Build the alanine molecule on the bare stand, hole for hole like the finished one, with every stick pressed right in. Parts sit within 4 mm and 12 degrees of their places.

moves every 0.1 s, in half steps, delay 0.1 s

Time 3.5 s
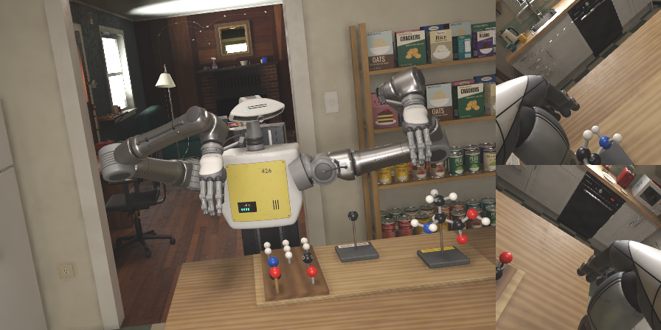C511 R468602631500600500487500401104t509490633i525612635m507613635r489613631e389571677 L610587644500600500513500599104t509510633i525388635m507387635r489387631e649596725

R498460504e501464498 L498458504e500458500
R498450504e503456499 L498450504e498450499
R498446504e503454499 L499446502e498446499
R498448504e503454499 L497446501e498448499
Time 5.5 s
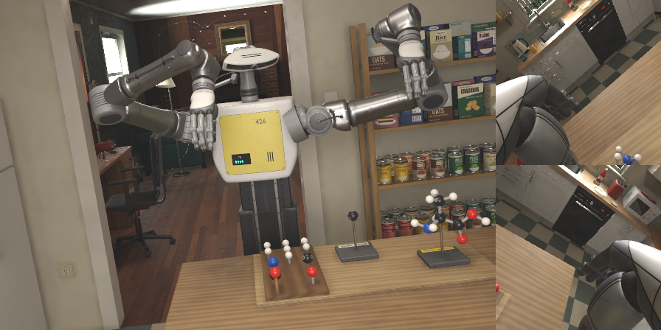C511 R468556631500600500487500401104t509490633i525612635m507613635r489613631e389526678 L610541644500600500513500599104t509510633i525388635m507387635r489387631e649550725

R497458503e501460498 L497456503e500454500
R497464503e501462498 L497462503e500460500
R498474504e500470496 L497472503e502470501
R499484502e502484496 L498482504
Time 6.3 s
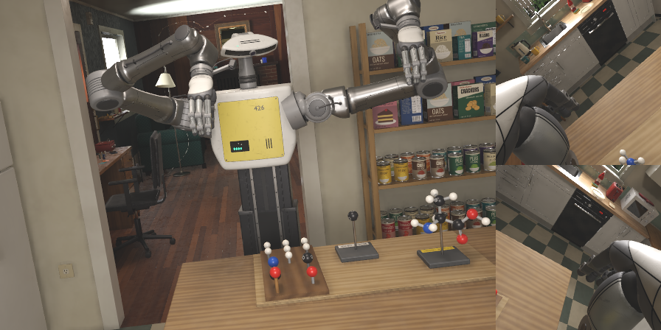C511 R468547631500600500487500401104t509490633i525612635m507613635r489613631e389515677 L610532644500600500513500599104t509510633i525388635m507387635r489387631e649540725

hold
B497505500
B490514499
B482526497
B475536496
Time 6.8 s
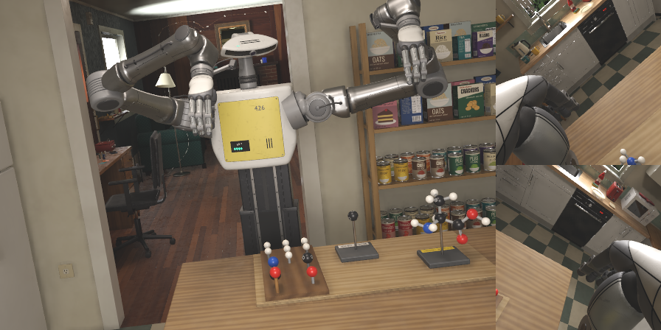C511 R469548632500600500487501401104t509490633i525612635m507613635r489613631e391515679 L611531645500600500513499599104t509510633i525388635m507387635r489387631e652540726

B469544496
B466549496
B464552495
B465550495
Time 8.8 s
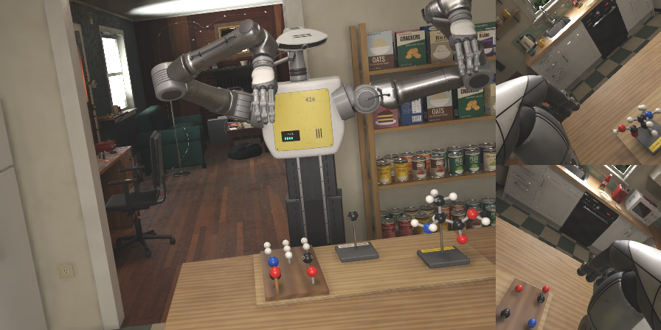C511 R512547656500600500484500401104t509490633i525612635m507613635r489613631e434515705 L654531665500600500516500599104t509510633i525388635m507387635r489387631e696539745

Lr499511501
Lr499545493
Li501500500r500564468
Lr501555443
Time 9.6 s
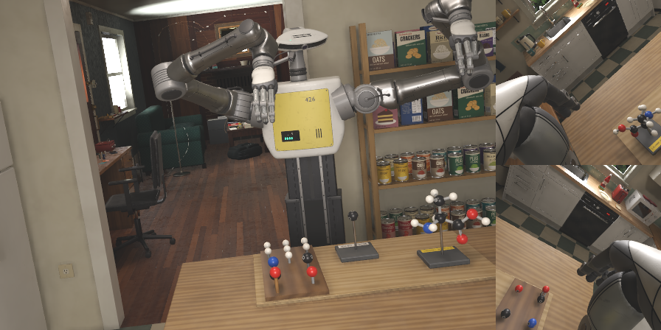C511 R512547656500600500484500401104t509490633i525612635m507613635r489613631e434515705 L655531665500600500516500599104t509510633i526388635m507387635r489457574e696540745

hold
Rr499489501
Rr499455493
Ri501500500r500437468
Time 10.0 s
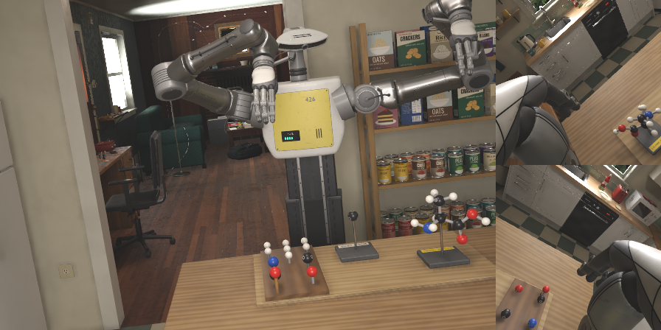C511 R512547656500600500484500401104t509490633i525612635m507613635r488607632e434515705 L655531665500600500516500599104t509510633i526388635m507387635r489457571e696540745

Rr501445443
Rr502474449
hold
hold
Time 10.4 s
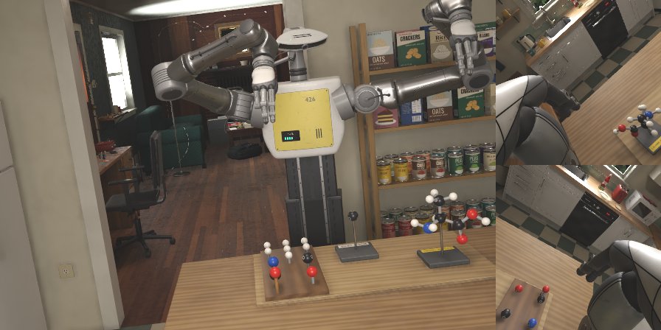C511 R512547656500600500484500401104t509490633i526612635m507613635r489543576e434515705 L655531665500600500516500599104t509510633i526388635m507387635r489457571e696540745

R499500504t500501500i500499500m500499500r500500497 L497498503t500498501i500501500
R500508504500504496500 L489504500499502502500t501494501i500504501m500504500
R502516507498508493500 L480512497500502506500t501491501i500508501m500507500
R502526507500512489500i500501500 L469520492500504511500t502490500i500510500m500510500
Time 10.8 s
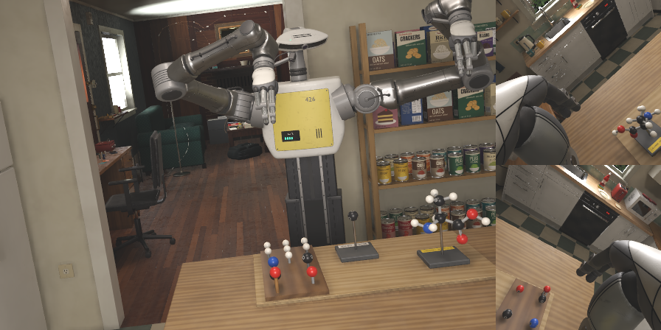C511 R513548656502600500482500402104t509491633i526611635m507612635r489543571e434515705 L654532665499600500517500599101t509507634i526390635m507389635r489457571e696540744

R503536510499518485500 L461524489501504513500t501493500i500511500m500511500
R506548511499522480500 L449534483501506515500i500509499m500511500
R510554514500526477500 L438542478499508519500t500498499i500509500m500511500
R510558514501526475500 L426552476500510523500t501494500i500510500m500511500
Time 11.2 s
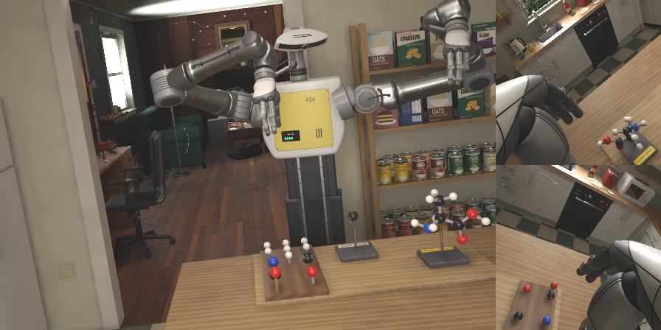C511 R515557658513599498469503405104t509491633i526612635m507612635r489543571e433520704 L644539661489599501520501598079t511498634i526404635m506403635r489457571e696541744

R510560514499526476500 L422556474500512528500t501491500i500511500m500511500
R509560516499528476500 L420556474498514527500t502490500i500506500m500506500
R511560517499528476500 L421556472499514525500t502491500i500505500m500505500
R511560515499528476500 L419558471499516525500t502491500i500503500m500504500
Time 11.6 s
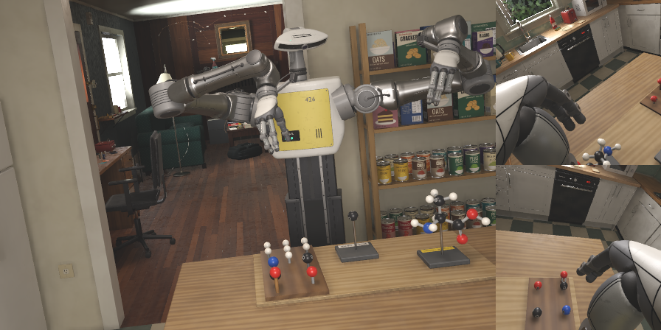C511 R518570660530595494452509413104t509491633i526612635m507612635r489543571e431529702 L628551655472596504529505596058t512489634i526415635m506414635r489457571e696544742

R510558514500526477500 L419556471498516523500t500490499i499507499m500507499r500499499
R508554514500524478500 L418556473497518520500t500501500i500501500m500501500r500499500
R508548514499522480500 L418558473495520519500t500501500
R506534511499516485500 L418558473494522517500t500501500i500498500m500498500r500500501
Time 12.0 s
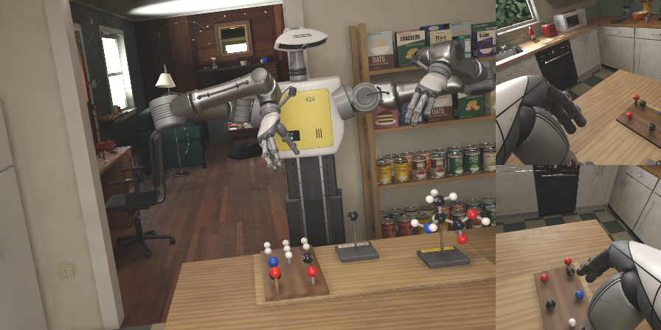C511 R521582662544589486438518423104t509491633i526612635m507612635r489543571e430539701 L610563649459591508540510591047t513482634i525419635m506419635r489456571e694545736

R503522508500510489500 L416558472494524510500t500498500
R502512507500506494500 L413558471493524506500
R499504504501502498500 L412558473490524503500
L411556475489522500500
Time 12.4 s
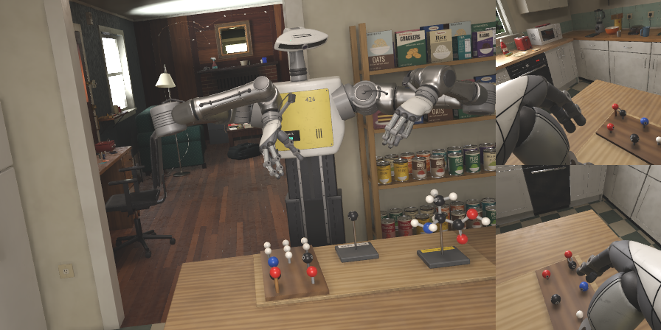C511 R522586663549586482434522428104t509491633i526612635m507612635r489543571e430545701 L593576642454588513554516583047t513481634i525418635m506418635r489456571e688561721

L413556475488522498500
L413558475487522495500
L414558473487522495500
L412556473485520494500
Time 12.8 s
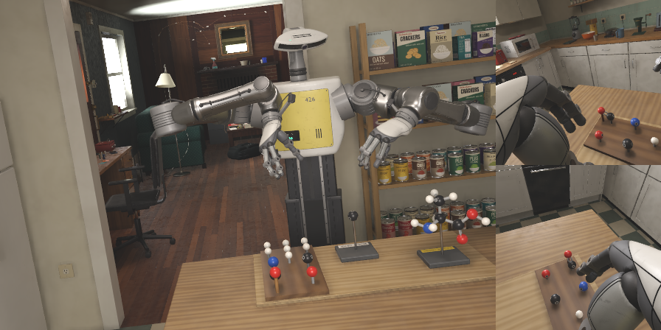C511 R522586663548586483434522428104t509491633i526612635m507612635r489543571e430545701 L575589636459590513567520571047t513481634i525418635m506418635r489456571e677574706

L411556475486520492500
L411556475484518492500
L411556475484518492500
L411554475484518492500
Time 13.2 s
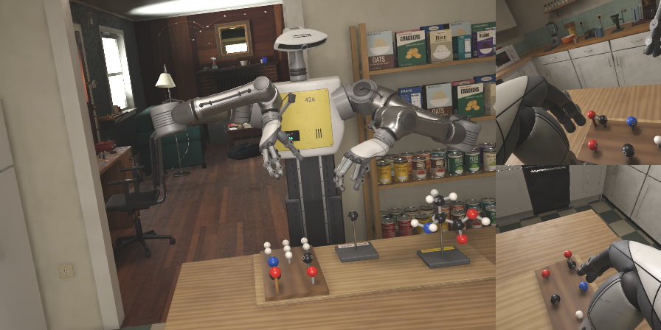C511 R522586663548586483435522428104t509491633i526612635m507612635r489543571e430545701 L558601630465593510578523559047t513481634i525418635m506418635r489456571e662584694

L410554472482518491500
R499498504 L412552473482516491500
L410552472482516491500
L410552472482516491500
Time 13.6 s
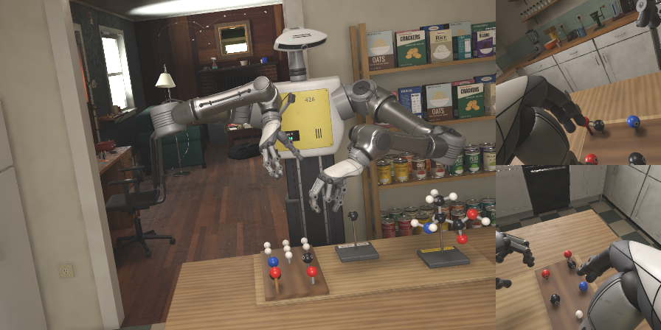C511 R522586663548586483435522428104t509491633i526612635m507612635r489543571e430544701 L539613624472596504586523545047t513481634i525418635m506418635r489456571e646590685

L412554473482516491500
L412552473482516491500
L410550472480516490500
L414550473480514490500
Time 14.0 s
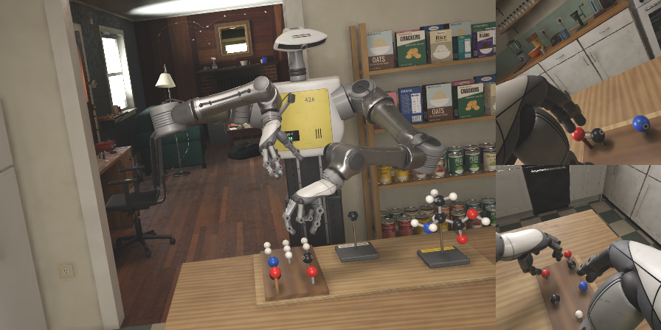C511 R522586663548586483435522428104t509491633i526612635m507612635r489543571e430544701 L521625617478597496592522532047t513481634i525418635m506418635r489456571e628593679

L418552475481514493500
L431550478485512494500
L449546483489508496500
L470540489491504496500
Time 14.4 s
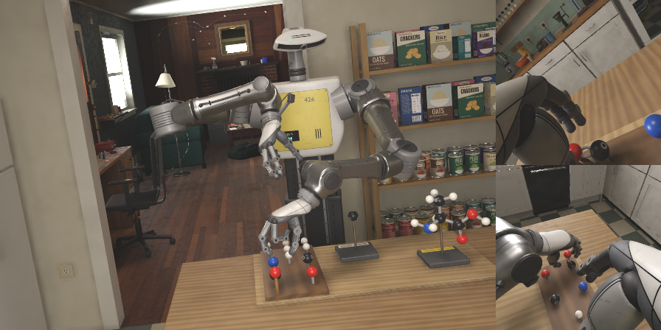C511 R522586663548586483435522428104t509491633i526612635m507612635r489543571e430544701 L505636611482598488596520521047t513481634i525418635m506418635r489456571e609594675

L487532495
L496518500
hold
hold
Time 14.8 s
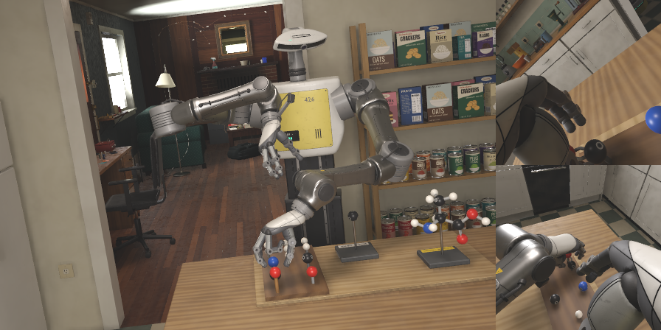C511 R522586663548586483435522428104t509491633i526612635m507612635r489543571e430544701 L502641610483597485596519519047t513481634i525418635m506418635r489456571e603595676

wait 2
R501498503
R503498503 L503496503
hold
L503496503
hold
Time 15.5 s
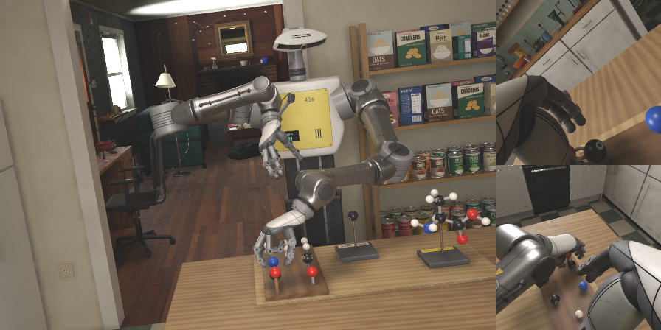C511 R522586663548586483435523428104t509491633i526612635m507612635r489543571e430544701 L502641610483597485596519519047t513481634i525418635m506418635r489456571e603595676

hold
Rt501504501i500499500m500498500 L499512504500502500500t500498500i500501500m500501500
Rt501507501i500495501m500495500 L499524502500504500500t501495500i500504500m500504500
R501498503t502510501i500492500m500492500 L497528501
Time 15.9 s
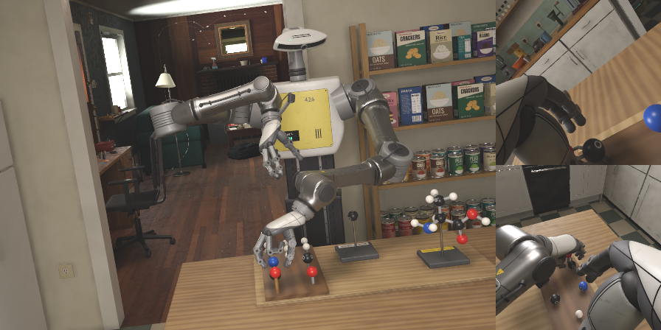C511 R522586663548586483435523428102t509493633i526611635m507611635r489543571e430544700 L502643610483597485596519518046t514480634i525418635m506418635r489456571e603596676

Rt502511500i500490500m500490500 L498522499t501496500i500504500m500504500
Rt502510500i500490500m500489500 L500514500t501496500i500504500m500504500
Rt502509500i500490500m500489500 L501504503m500504500
Rt502509500i500490500m500489500 Lt501496500i500504500m500504500
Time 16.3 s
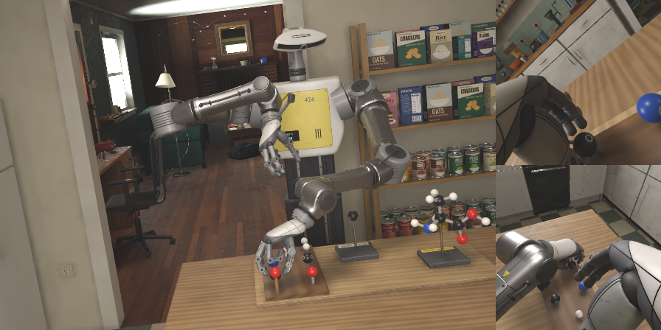C511 R522586663548586483435523428077t511506634i526599636m506599635r489543571e430544700 L502648609483597485597519517035t514475634i525424635m506423635r489456571e601597677

Rt502510500i500490500m500489500 L501498503t501496500i501503500m500504500
R501498503t502510500i500490500m500489500 Li501503500m500504500
Rt502510500i500489500m500489500 Lt501496500i500503500m500504500
Rt501509500i500489500m500489500 Lt501496500i500504500m500504500
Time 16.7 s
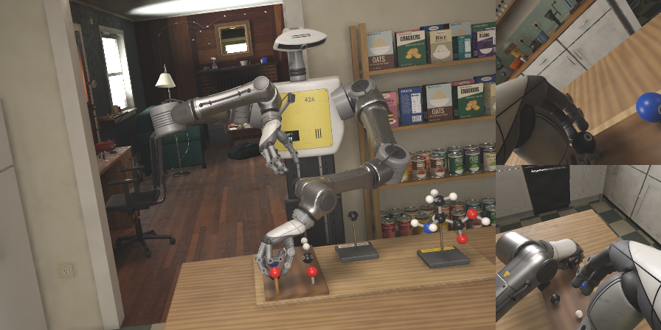C511 R522586663548586483435523428052t513517634i526586636m506585635r489543571e430544700 L502648609483597485597519517027t515471634i526427635m506428635r489456571e601597677

Rt501509500i500489500m500489500 Lt500501500m500499500
Rt501509500i500489500m500489500 Lt500498499i499500500m500501500
Rt502509500i500489500m500489500 Lt501491498i499502500m500503499r500500498
Rt501509500i500494500m500495500 Lt501486497i499503499m500506498r500500497
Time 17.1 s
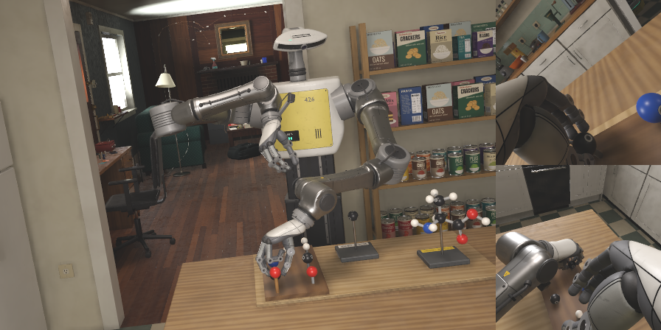C511 R522586663548586483435523428027t515528634i526572636m506571635r489543571e430544701 L502648609483597485597519517026t515471634i525429635m506429635r489456571e601597677

Rt501503500i500495500m500496500 Lt501490498m500504498r500500497
Rt500503500 L501490503t500491498i500506498m500506498r500500497
Rt500501499i500497499m500498499 L501480503t500491498r500500497
Rt500507498i499495498m500496498r500501498 L500472504t500490498r500500497
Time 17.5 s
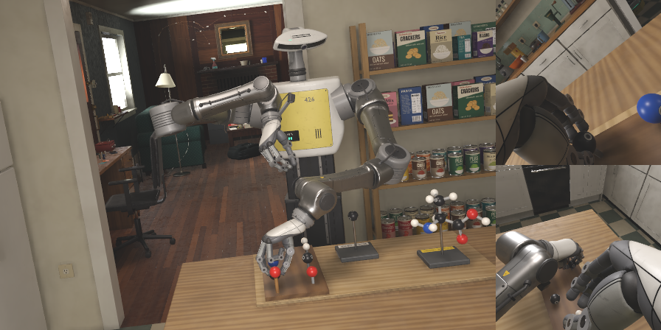C511 R522586663548586483435523428016t516534634i526566636m506566636r489543571e430544701 L502647609483597485597519517023t515469634i526429635m506429635r489456568e601597677

Rt500501500i500500499m501500500r500501500 L504468506t500490497r500499497
Rt500503500i500499500m500499500 L518458509505500504500t501489497r500499497
Rt500506498i500498499m500497499r500500498 L535450515510496506500t501489497m500506498r500499497
Rt501511497i499494499m499494498r500500497 L558452528517494511500t501488497i499505499r500499497
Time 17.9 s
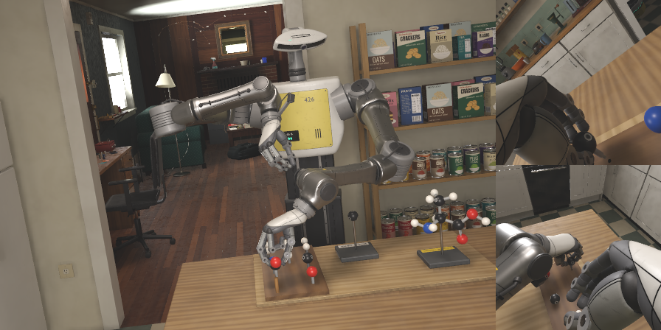C511 R522586663549586483435523428010t516537634i525564635m507564635r489544571e430544701 L504639611482597487596520518023t515468634i526430635m506430635r489455564e604595676

Rt499497501i500502501m500502501r500499501 L577456538523492513500t501487497i499506499m500507498
L589460541527490514500t501486497r500499498
L591464543528490515500t501486496m500508497e593502525
L591466543528490517500t501486496r500499499e594500529
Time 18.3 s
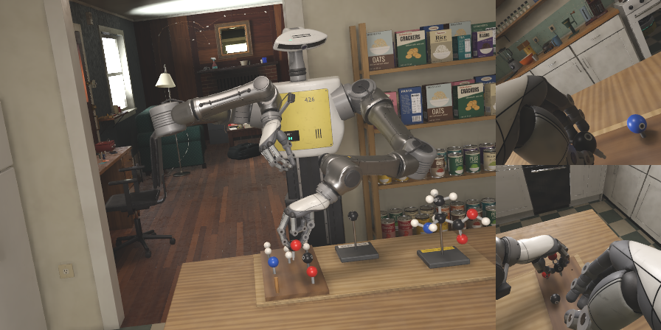C511 R522586663548586483435523428011t516538634i525564635m507564635r489543571e430544701 L520630618473596501592526528022t515468634i526430635m507430635r489454561e621596679

L590466545528490517500t501487496
L588468544530488516500t501487496
R501500503 L587470548530488516500t501487496
R507508505499504497500 L584472549530490518500t501487496
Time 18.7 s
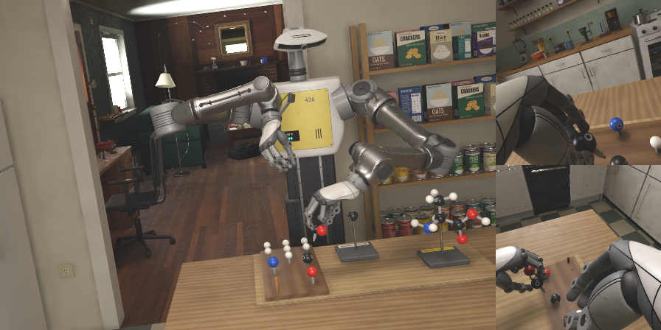C511 R522586663548586483435523428013t516536634i525565635m507565635r489543571e430544701 L538623628461590517586530542022t515468634i526430635m507430635r489453560e641597687

R515518506500510494500 L581476552531490518500t501487496
R528530506500516489500 L577478555532488517500t501486496
R536542505499522485500 L573482556532488517500t501486496
R544552508499526480500 L568486558531490518500t501487496
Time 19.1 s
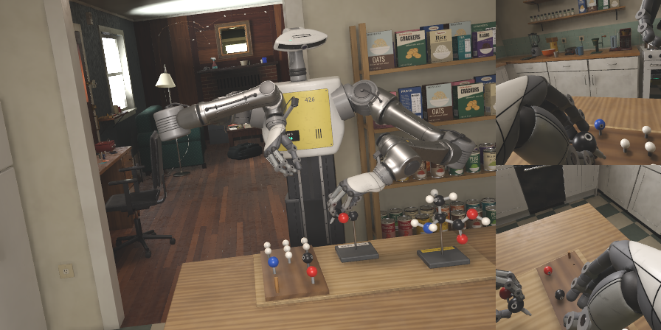C511 R527591664552583479430526434013t516536634i525565635m507565635r489543571e433548698 L554618639448580531578530555022t515468634i526430635m507430635r489453560e658597699

R548558510500528478500 L564488561531490518500t501487496
R551562511499528476500 L559492565531488518500t501487496
R551560511499528476500 L554496566531488518500t501487496
R551562511499528476500 L552498567533488519500t501487496
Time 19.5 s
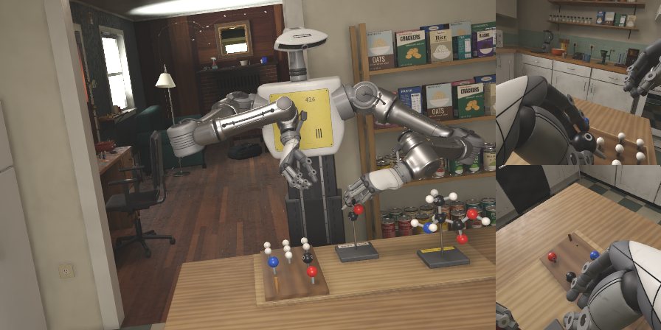C511 R538603665559573467424538448013t516536634i525565636m507565635r489543571e443561694 L567616653435564542569526568022t515468634i526430635m507430635r489453560e671598713

R550560510498528478500e552564492 L547500563533488519500t501487496
R550562509497526475500e552548494 L542508548533488519500t501487496
R550560510497526475500 L536516529533488519500t501487497
R542552508498522478500 L528526511531488520500t501487497
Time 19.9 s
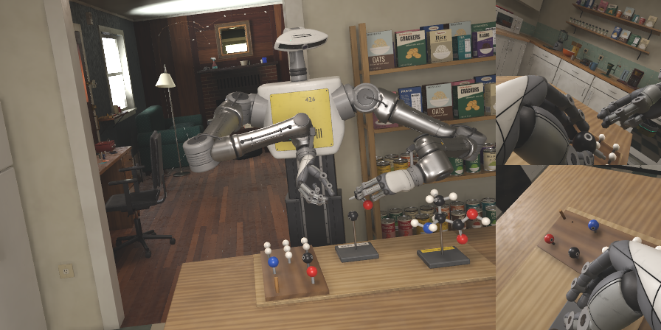C511 R549616665563562454422551463013t516536634i525565636m507565635r489543571e454574692 L576616664424544548559517579022t515468634i526430635m507430635r489453560e680599730

R536544507499518480500e533542504 L522530500531488520500t501487497
R526532506499514485500e524516499 L519532490531488518500t501486496
R517520506500508489500e519502496 L518534486532488517500t501486496
R509508505500504496500 L516538480531488518500t501486496
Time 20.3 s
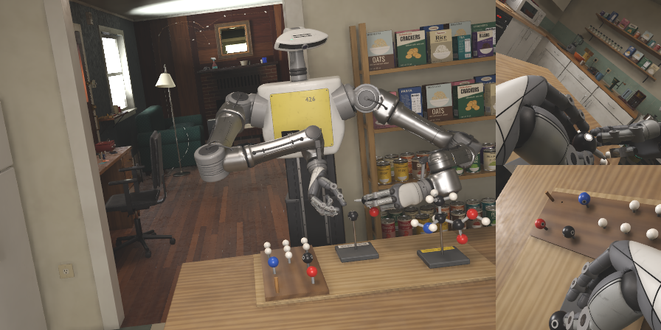C511 R557624666564553445426561472013t516536634i525565636m507565635r489543571e461582692 L581622663415521548550506587022t515468634i526430635m507430635r489453560e679606737

L515538478531486518500t501487496
L514540475531486518500t501487496
L513540473530488516500t501487496e476526495
L508536473528488515500t501487496e478524491
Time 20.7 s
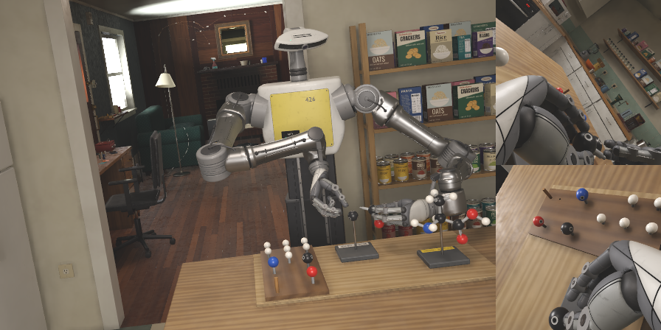C511 R558625666564553444426561473013t516536634i525565636m507565635r489543571e463582692 L584629657409498541541491591022t515468634i526430635m507430635r489453560e674613740

L507532475525490514500t501487497i499506498e477522493
L506526483519492512500t501487497e481518495
L504516489512494507500t501487497
L500508496507496503500t501486497
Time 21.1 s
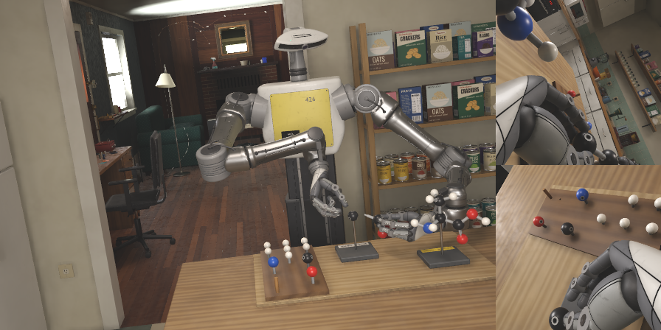C511 R557625666564553444426561473013t516536634i525565636m507565635r489543571e463582692 L586635652407483534537480591022t515469634i526430635m507430635r489453560e669618739

Lt501486497
Lt501486496
Lt501486496
Lt501486496
Lt501486496
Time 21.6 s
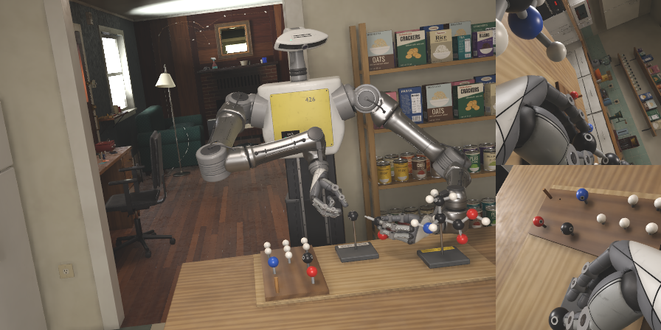C511 R557625666564553444426561473013t516536634i525565636m507565635r489543571e463582692 L586636651407481532536478591022t515468634i526430635m507430635r489453560e669618739

R497498503 Lt501486496
R495498502 L497496503t501486496
Lt501486496
Lt501486496
Lt501486496
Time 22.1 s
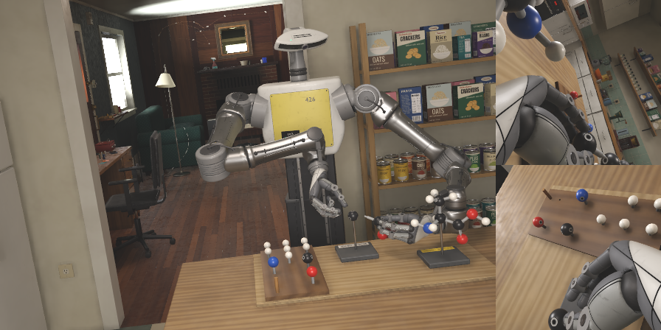C511 R557625666564553444426561473013t516536634i525565636m507565635r489543571e462582692 L586636651407481532536478591022t515468634i526430635m507430635r489453560e669618739

Lt501486496
R502500501 L495498502t501484495i498507498m500508497
R507504498 L490500503t501484495
R512506496 L485502505497498501500t501484495
R515508493 L483502504t501484495
R514506492 L485502505498498499500t501484495
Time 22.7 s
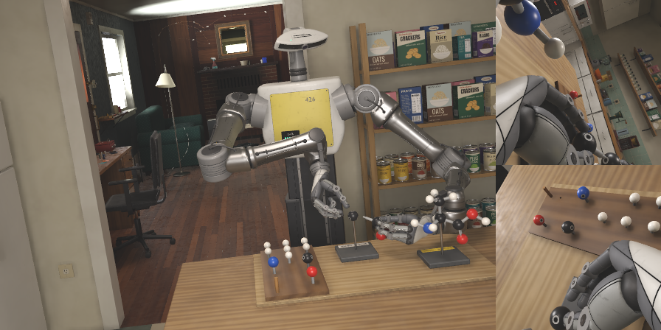C511 R559626665564553444426562473013t516536634i525565636m507565635r489543571e464583692 L584636651407481532535479591022t515468634i525430635m507430635r489453560e668619739

R510504495 L487500506t501484495
R504502500499500497500 L489500506t501484495
R502500501 L490496505t501484495
R502500501 L492496505t501484495m499509497
